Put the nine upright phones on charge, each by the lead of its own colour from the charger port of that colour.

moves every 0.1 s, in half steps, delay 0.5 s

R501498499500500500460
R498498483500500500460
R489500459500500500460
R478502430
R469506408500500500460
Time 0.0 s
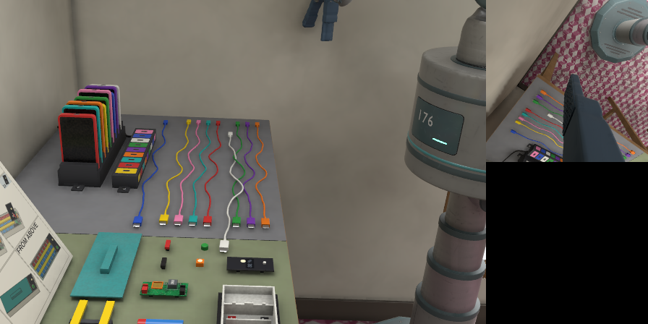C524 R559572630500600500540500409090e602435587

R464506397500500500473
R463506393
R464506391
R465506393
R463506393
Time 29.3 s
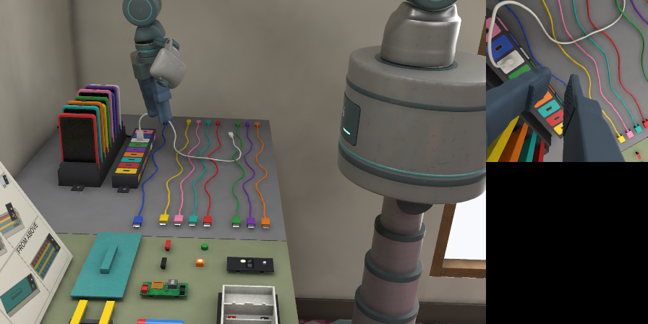C524 R463607548519598504555492417022e510469546

R572502413473570471500
R574504409466570469500
R572504408463572469500
R570504408463572469500
R568504409463570469500
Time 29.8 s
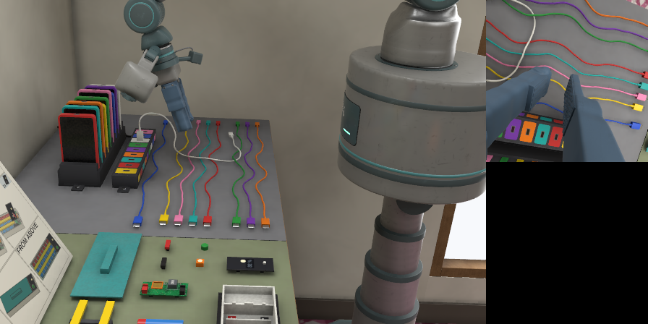C524 R475606534534594493494495400022e510469541

R567504410461570470500
R564508413463570472500
R558516421468564475500
R552526430474554478500
R547542439479542484500
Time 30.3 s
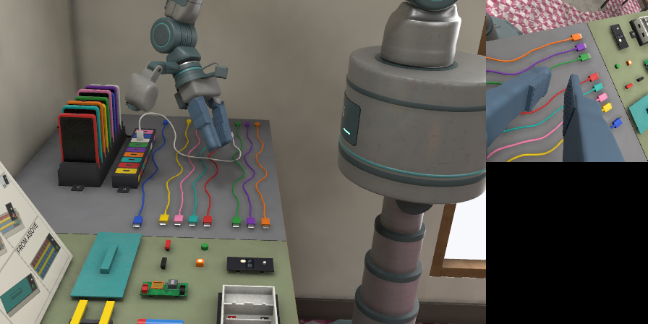C524 R495608508537571440429480432022e507474547

R543552446483532488500
R535550459489522491500
R525538471492516494500
R516520485494510497500
hold
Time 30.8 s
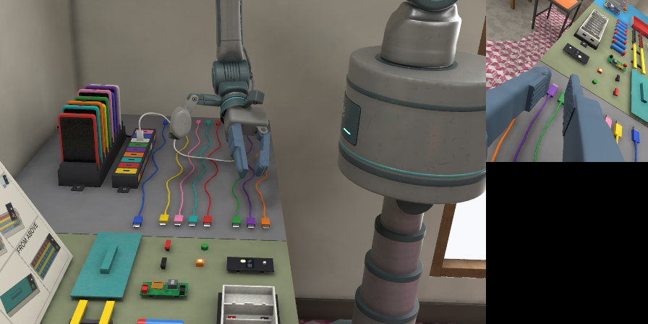C524 R508612490513548413403487478022e503484547

hold
hold
hold
R503514500500504500500
R503528500500508500500
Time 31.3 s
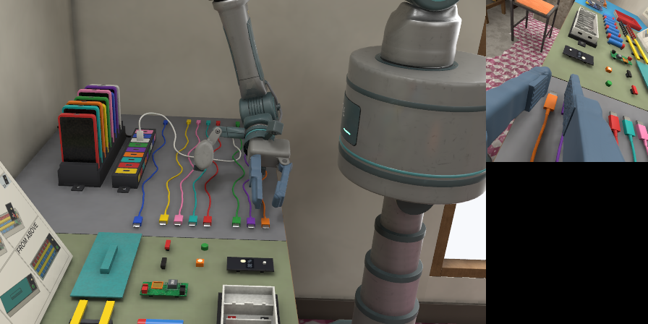C524 R515622482502540409400492495022e497503541

R503528500
R500518500500504500500
R503514500
R503514500
R503512500
R501512501
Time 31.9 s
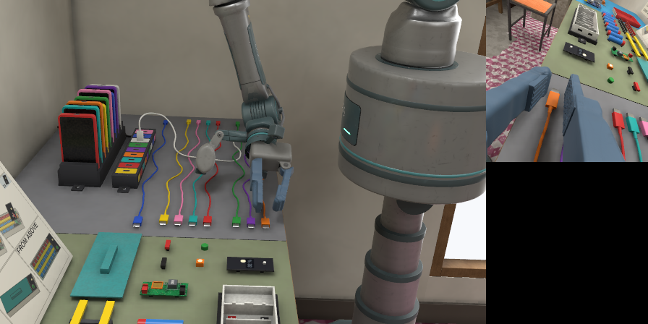C524 R515626482499540409400492498022e497508541

hold
hold
hold
R501500499501500501490
R501500499501500501490
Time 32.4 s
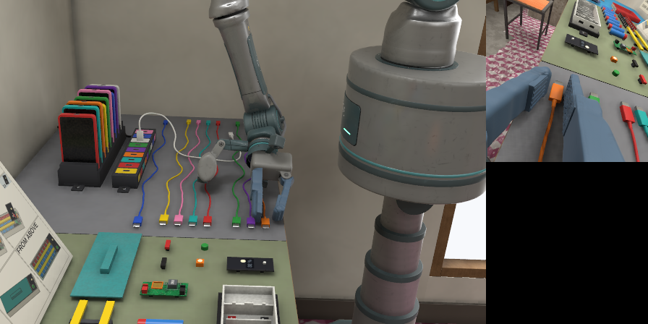C524 R515630482498540409400492499022e496511541

R500500500500500500490
R500500500500500500492
R500500500500500500493
R500500500501500501493
hold
hold
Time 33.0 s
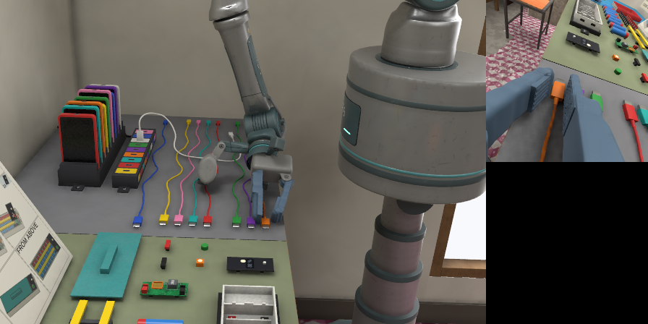C524 R515630482498541409400492499015e496512541

hold
hold
hold
hold
hold
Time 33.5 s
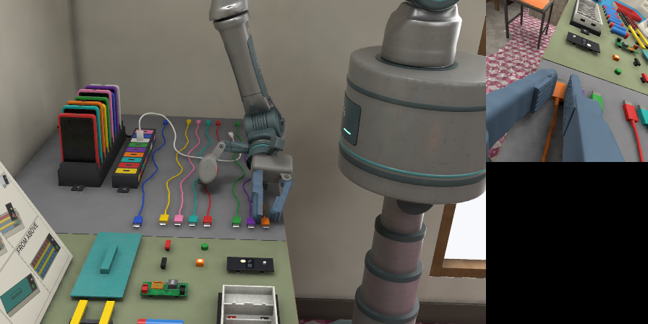C524 R515630482498541409400492499014e496512541

hold
R499472501
R494446503503500500500
R483436511514500500500
R462446521528500501500
R436462537548500502500
R413474551565500499500
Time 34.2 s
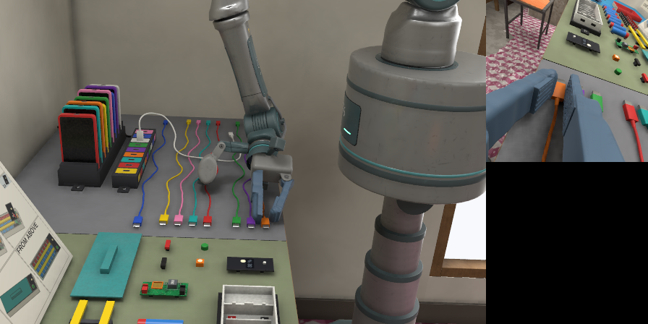C524 R515630482498541409400492499014e496512541

R405478559575500501500
R403478560575500501500
R421480550561502503500
R438484536545502504500
R454488530537500504500
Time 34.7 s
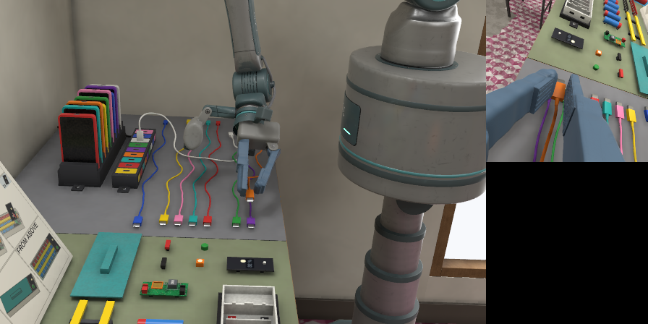C524 R503617489498566425400492497014e505480538

R455488528534500501500
R459488527533500500500
R460488524531502501500
R462490524530502502500
R465490521527500502500
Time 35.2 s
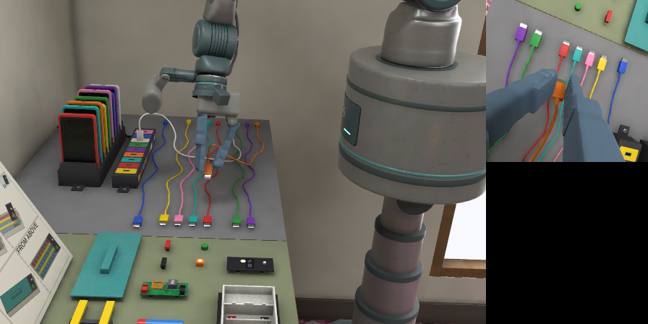C524 R484613500496593464400493493014e516463529

R467490523528500501500
R464490526531500501500
R449492534537500501500
R434496540544502503500
R424502541541502503500
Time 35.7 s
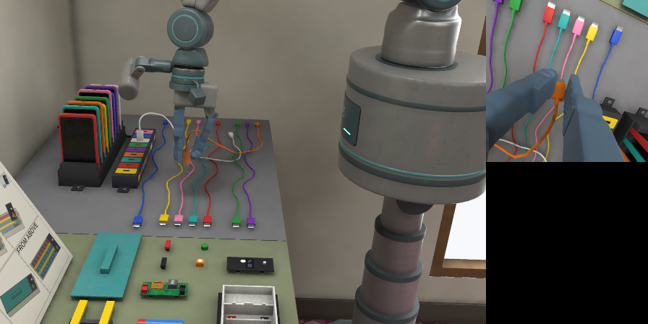C524 R473611506495599490400494492014e518462524

R425510537532500503500
R430518533525500501500
R434524529524500502500
R444522522521500502500
R457518518516500502500
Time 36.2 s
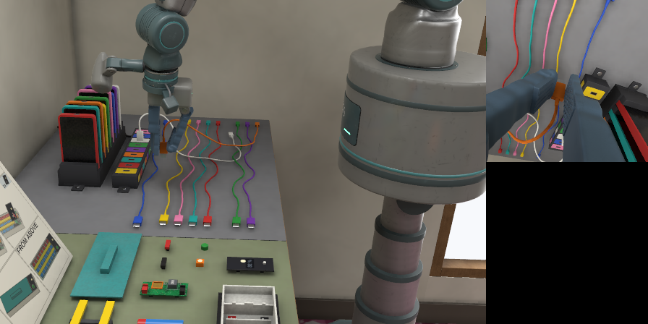C524 R459610513494598521400496491014e515469518

R476510512508500500500
hold
hold
hold
hold
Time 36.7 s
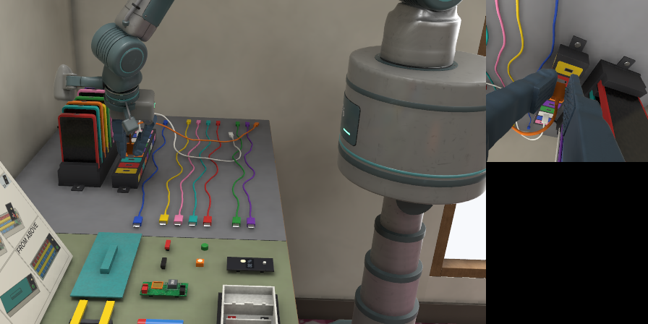C524 R442615519493592540401497490014e507485515

hold
R501498504
R503498506
hold
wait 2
R501514501501500501500
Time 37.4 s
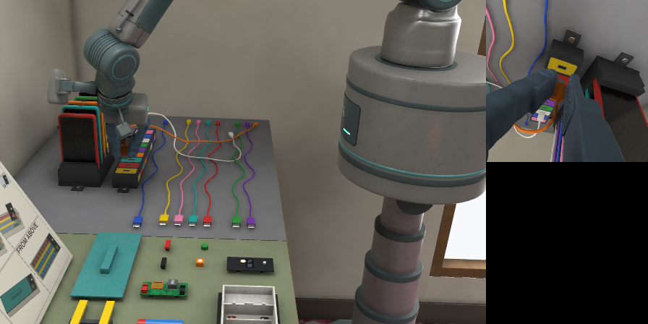C524 R441616520493591541401497490014e507487515

R501528501
R503532500
R503524500499498501500
R503516503
R504512504
R503510503496500501500
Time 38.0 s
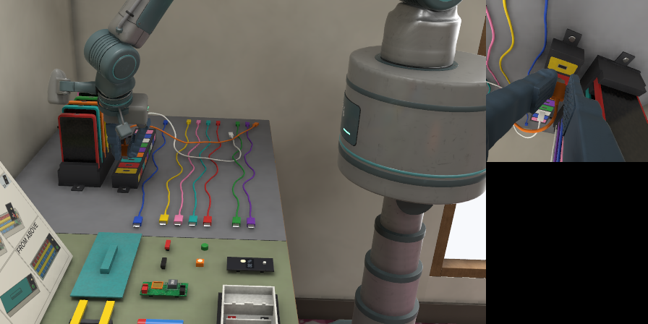C524 R441618520493591541401497490014e506490514

R503510503494500500500
R501514504492500500500
R501516504492500500500
R501514504
hold
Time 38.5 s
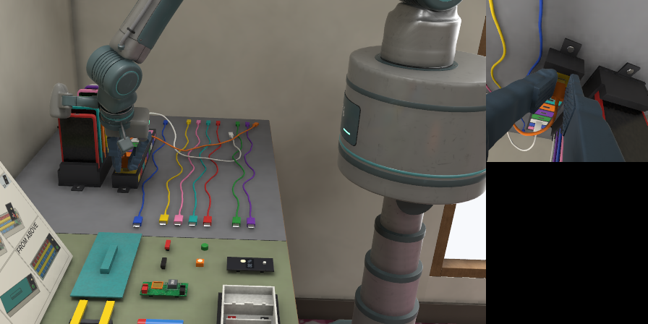C524 R441623520492591541401496490014e505492514

hold
hold
R501510504499500501511
hold
hold
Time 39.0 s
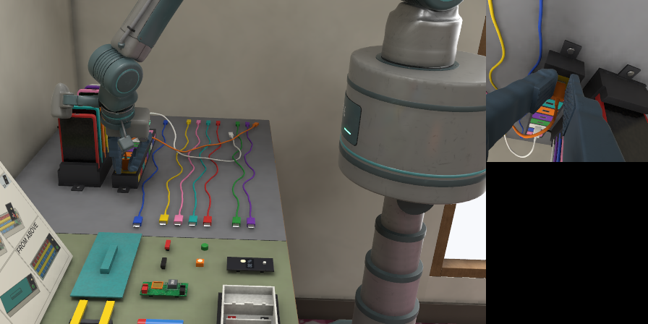C524 R441624520493593537401496490014e505492516

hold
R503506503
R500500492
R501494477499498499500
R500486459496482496500
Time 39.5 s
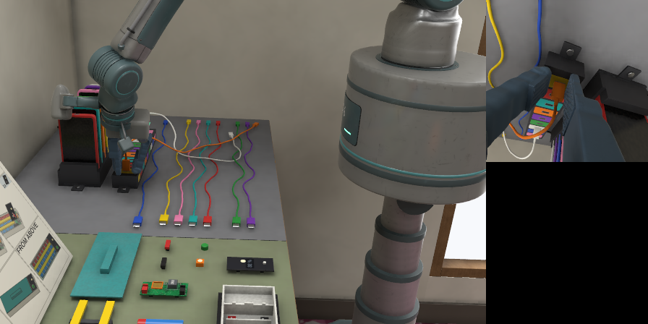C524 R441625520492593537401496490025e504493516

R504478455490464490500
R507478463485446484500
R508486479484434480500
R505490490482428478500
R506494495481426477500
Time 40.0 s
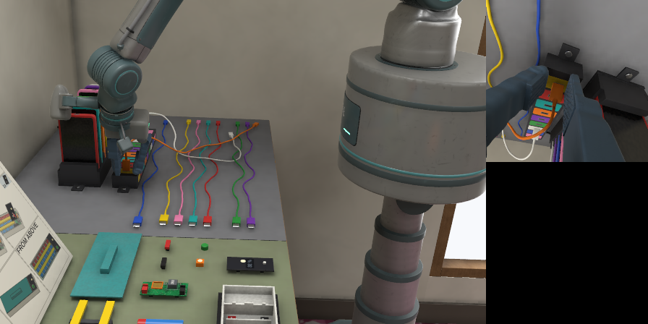C524 R441625517493593536401497488025e505492514

R506492495481426477500
R506494495481424477500
R507494496481424477500
R510496499481424477500
R511496500482426478500
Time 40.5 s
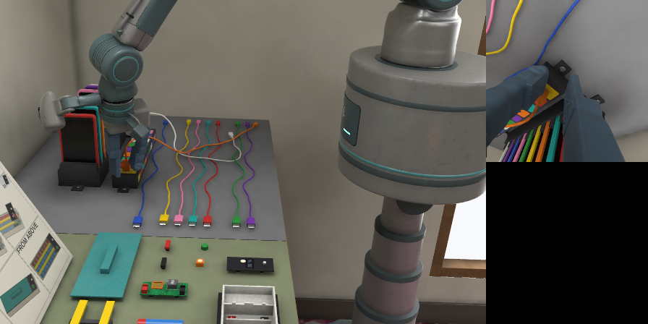C524 R442622510493597522417506445025e506487516

R511498503484424480500
R508498503489422488500
R505500506493422498500
R505500506494420503500
R507502507494420505500
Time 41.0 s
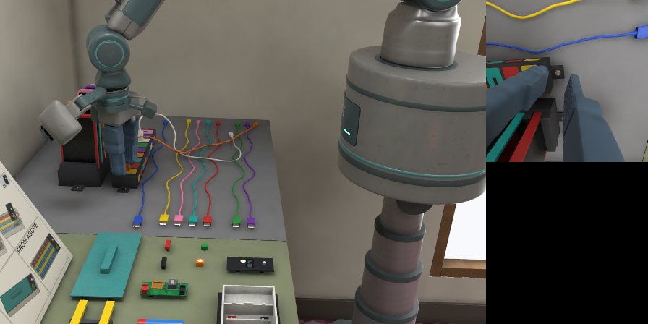C524 R443621508506600504478505403025e504488523

R505502509494420505500
R505504509494420505500
R504504510494420505500
R504504510494422505500
R505502511496422504500
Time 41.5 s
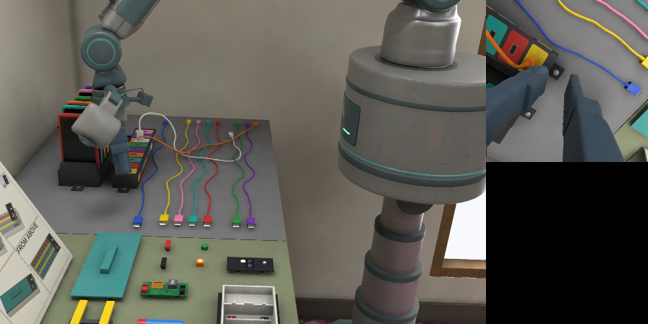C524 R445621509510599503546498411025e504489524

R505502511496426504500
R505502517496440504500
R505504523497458503500
R506504536499478501500
R503504544
